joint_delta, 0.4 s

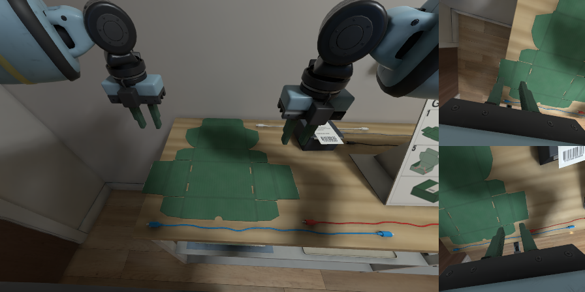R joints 142 38 -94 105 107 -94 67, 490 -164 191, -1 0 -100, 0 -100 0, 31. L joints 143 39 -100 95 106 -92 56, 541 201 185, 0 0 -100, 1 -100 0, 31. Torso joints 314. Base. Camera 222 3 453, 67 3 -74, 4 -100 0

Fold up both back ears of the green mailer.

R429457468374428547410469 L454457473468465563503469 T501
